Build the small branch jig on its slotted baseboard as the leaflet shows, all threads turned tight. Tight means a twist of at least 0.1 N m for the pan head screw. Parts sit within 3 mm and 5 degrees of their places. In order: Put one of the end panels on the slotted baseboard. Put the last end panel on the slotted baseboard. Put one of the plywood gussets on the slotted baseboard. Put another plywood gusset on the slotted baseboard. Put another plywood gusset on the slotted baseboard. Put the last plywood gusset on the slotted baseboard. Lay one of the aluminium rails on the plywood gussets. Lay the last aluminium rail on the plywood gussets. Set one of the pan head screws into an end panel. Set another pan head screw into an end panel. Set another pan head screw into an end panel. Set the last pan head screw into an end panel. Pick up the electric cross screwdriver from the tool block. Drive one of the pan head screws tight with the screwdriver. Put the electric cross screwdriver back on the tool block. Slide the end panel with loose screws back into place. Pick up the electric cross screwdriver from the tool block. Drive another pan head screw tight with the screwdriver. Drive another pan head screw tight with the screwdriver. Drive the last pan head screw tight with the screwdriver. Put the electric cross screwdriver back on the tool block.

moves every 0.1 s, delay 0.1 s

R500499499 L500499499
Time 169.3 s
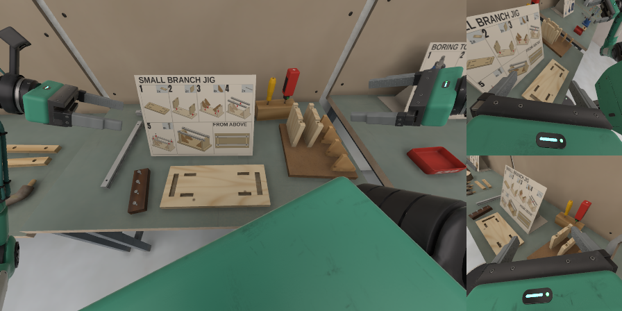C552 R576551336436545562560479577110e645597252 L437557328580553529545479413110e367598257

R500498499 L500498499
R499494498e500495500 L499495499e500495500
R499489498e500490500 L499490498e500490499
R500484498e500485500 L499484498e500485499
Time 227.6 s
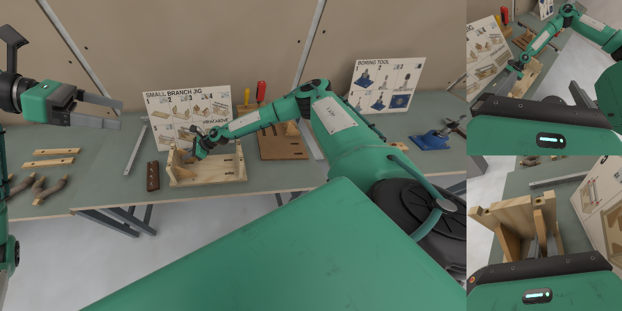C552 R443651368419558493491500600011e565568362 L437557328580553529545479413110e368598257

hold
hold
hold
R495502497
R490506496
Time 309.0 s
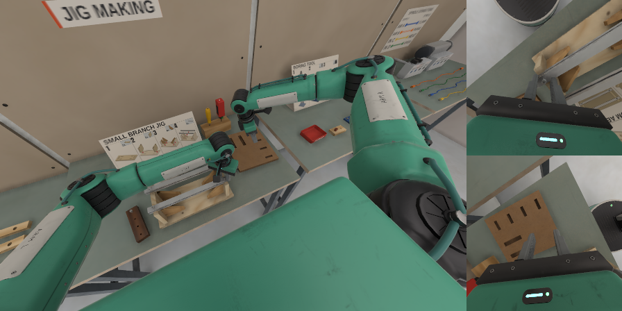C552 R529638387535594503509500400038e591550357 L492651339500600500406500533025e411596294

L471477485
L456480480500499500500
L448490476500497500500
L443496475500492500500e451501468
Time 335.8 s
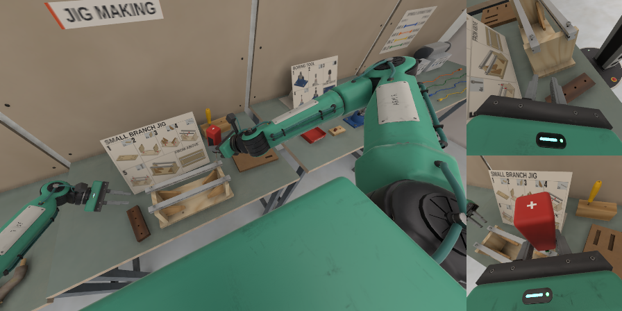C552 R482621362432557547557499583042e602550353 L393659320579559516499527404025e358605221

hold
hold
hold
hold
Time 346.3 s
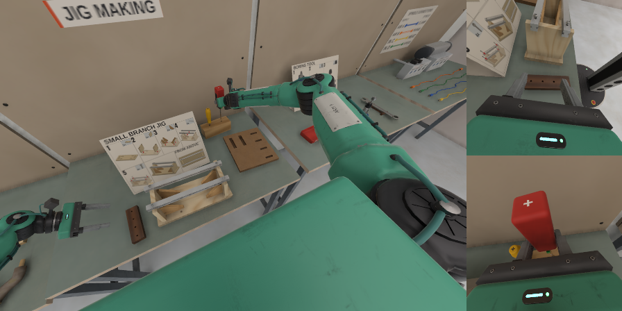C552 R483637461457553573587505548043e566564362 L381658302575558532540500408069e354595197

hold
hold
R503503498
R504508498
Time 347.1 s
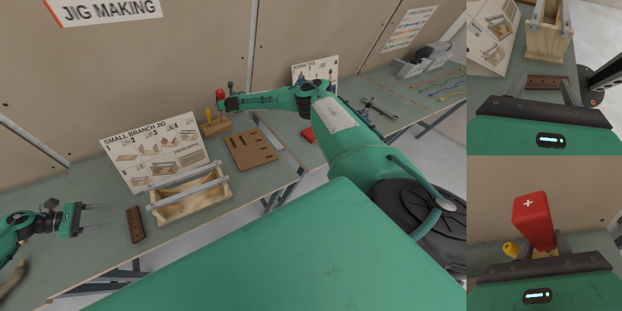C552 R484642461457553573587505548043e565568362 L381658302575558532539500408069e354595197

hold
R501509498
R501521498
R501528498
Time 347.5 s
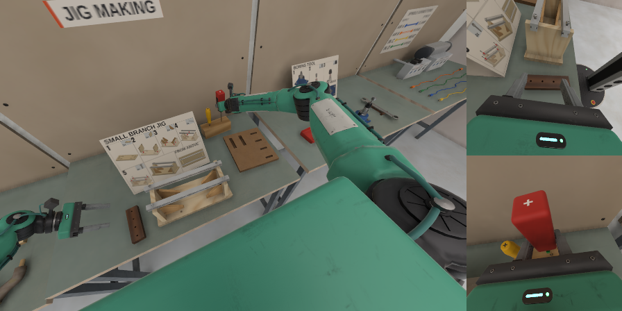C552 R484645461456553573587505549043e565570362 L381658302575558532539500408069e354595197

R502523499
R502516499
R502510498
R502505499
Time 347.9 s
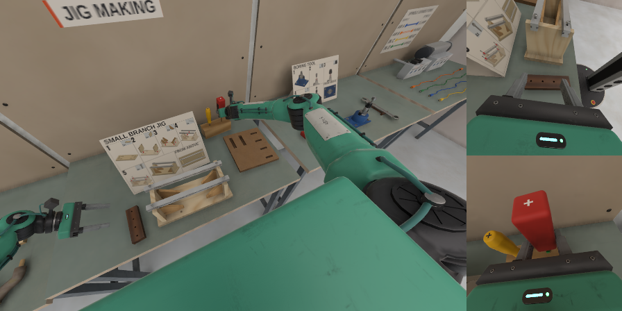C552 R484654461456553573587505549043e562579360 L381658302575558532539500408069e354595197

R501503499500500500523
hold
hold
R502500499
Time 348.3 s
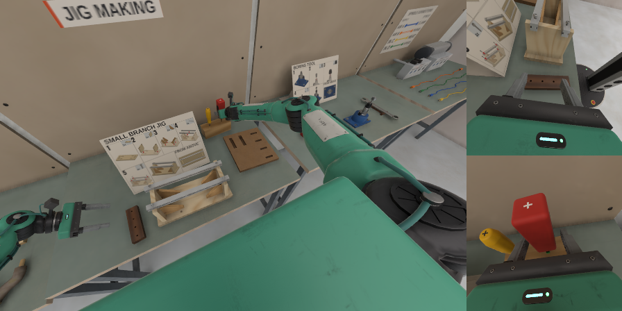C552 R483656461456553573587505549066e561580360 L381658302575558532539500408069e354595197

hold
hold
hold
R500499498500499498500
R500499498499499496500
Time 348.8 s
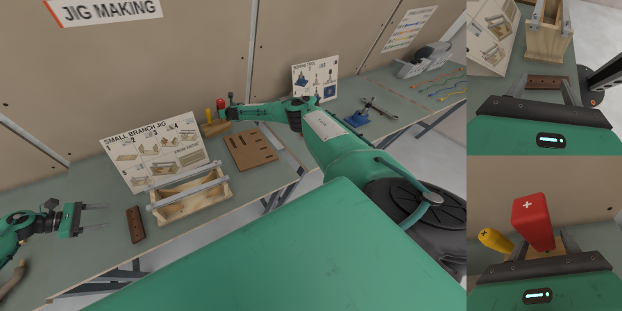C552 R484656461456553573587505549066e561580359 L381658302575558532539500408069e354595197

R500499498498499495500
R500500498499499495500
R501499498499499497500
hold
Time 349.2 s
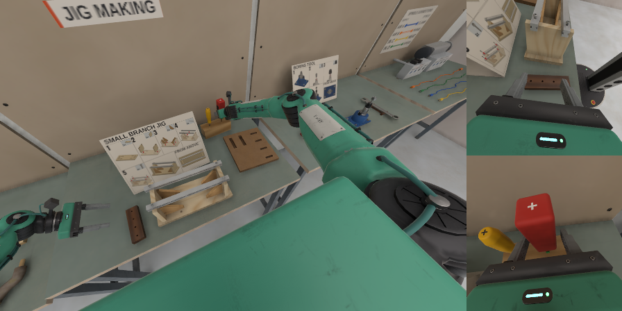C552 R483656461459556571587500550066e557575361 L381658302575558532539500408069e354595197

hold
R501500498500500500460
R501499498500500500460
R501499498500500500460
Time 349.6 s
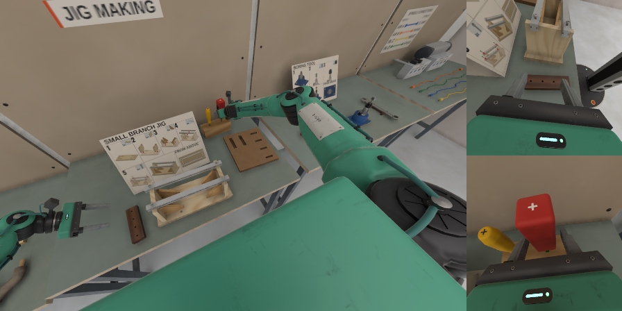C552 R483656461459557571586500550058e556574361 L381658302575558532539500408069e354595197

R501499499500500500460
R501499499500500500490
R501499499500500500490
R501499498501500500490
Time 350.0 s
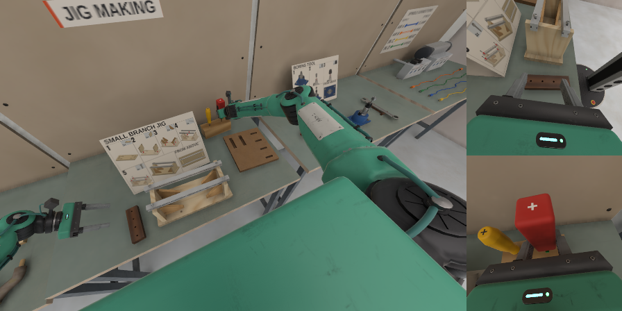C552 R483656461459558571586500550042e556573361 L381658302575558532539500408069e354595197

hold
hold
hold
R501499499
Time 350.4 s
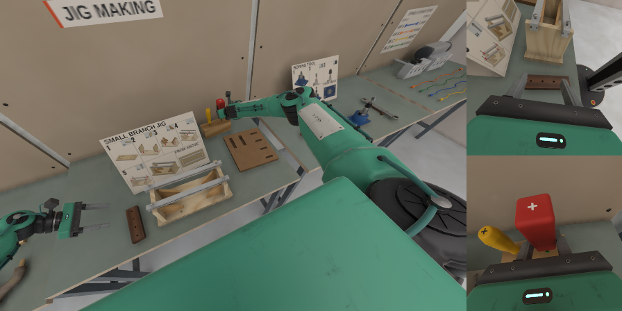C552 R483656461459557571586499550042e556574361 L381658302575558532539500408069e354595197

hold
hold
R501484499
R501468499
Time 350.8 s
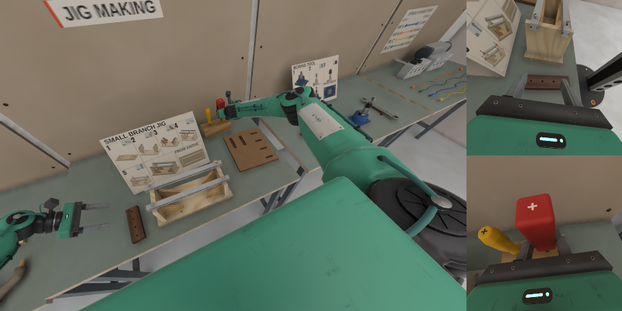C552 R483656461459557571586499550042e556574361 L381658302575558532539500408069e354595197

R502458498
R502459494
R502463481499497500500
R504469464497495499500
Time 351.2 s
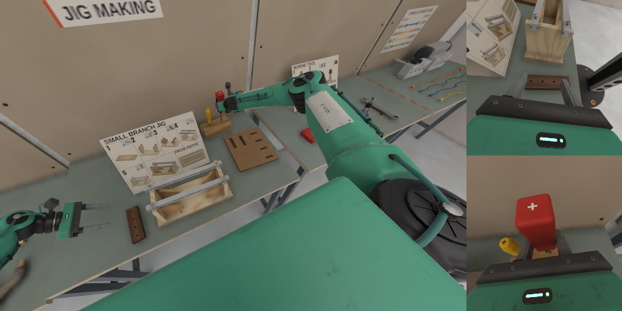C552 R483642461459557571586499550042e561561363 L381658302575558532539500408069e354595197

R505474451497493498500
R505479443497491498500
R504482441498490499500
R503483440498490500500
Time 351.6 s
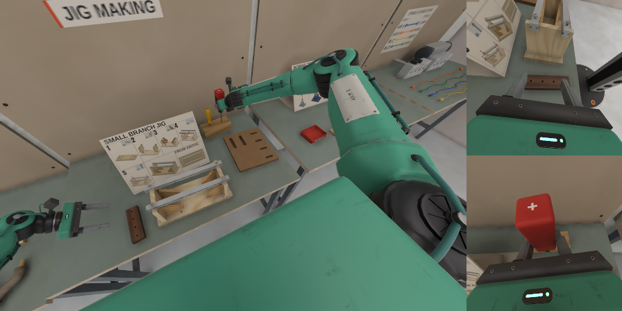C552 R485631443454561565581499558042e575548361 L381658302575558532539500408069e354595197

R502484440499490501500
R501484441499490501500
R501484440499491500500
R501483441500492500500
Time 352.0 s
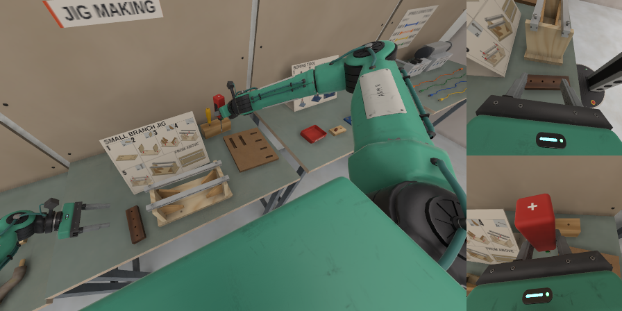C552 R485625418445562557572501569042e590543357 L381658302575558532539500408069e354596197

R501484440501493500500
R501484441501494500500
R500484441501495500500
R500484441501496500500
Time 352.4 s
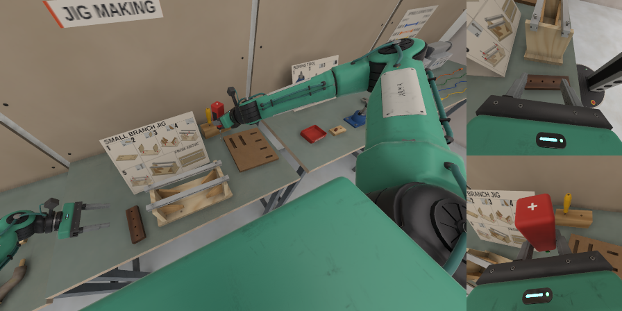C552 R485618394440562552565500576042e600541353 L381658302575558532539500408069e354596197

R499486441501495501500
R499488442501495502500
R498496451502495503500
R498504463502496503500
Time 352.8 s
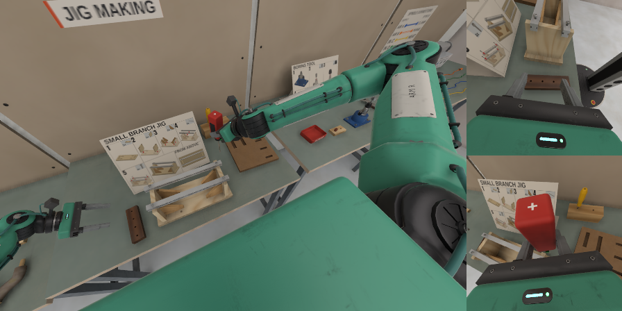C552 R485612370437560549560499580042e604541350 L381658302575558532539500408069e354596197

R499505480501497502500
R500501492
R501499498
hold
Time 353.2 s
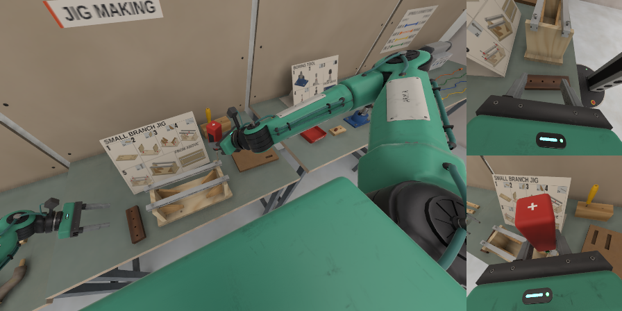C552 R484614360433558547557500582042e605546351 L381658302575558532539500408069e354596197

hold
hold
hold
R501499500
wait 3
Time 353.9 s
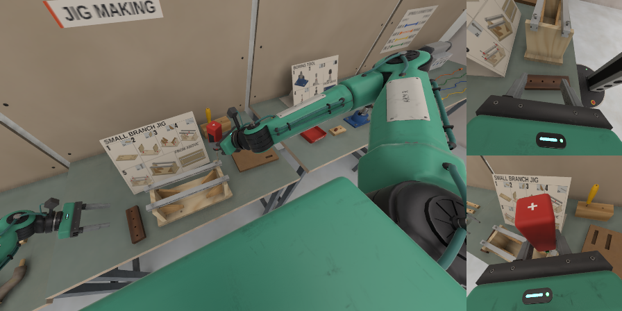C552 R484614360433558547557500582042e605546351 L381658302575558532539500408069e354596197

R498504502500500501500
R495509505
R495512506
R496510504
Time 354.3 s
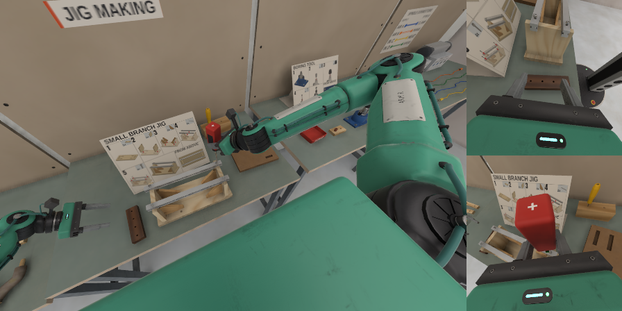C552 R482617362433557547557500582042e603547352 L381658303575558532539500408069e354596197

R499508502
R501506500
R502507498
R503509498
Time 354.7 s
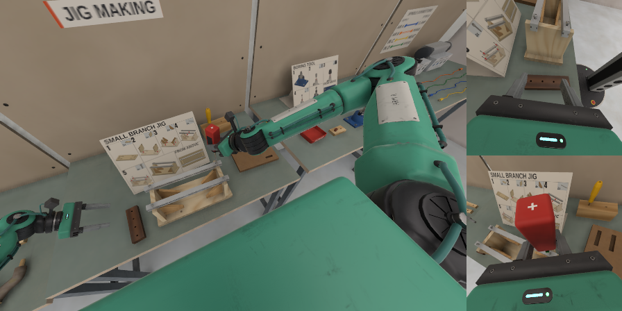C552 R481620363432557547557500582042e602550353 L381658303575558532539500408069e354596198

R502510499
R502511500
hold
hold
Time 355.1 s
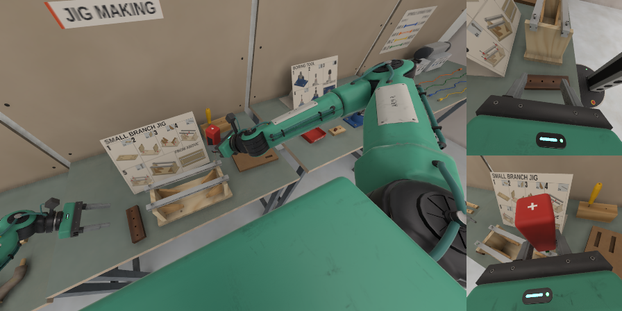C552 R481620363431555547556499583042e602551353 L380658303575558532539500408069e354596199

hold
hold
hold
hold
hold
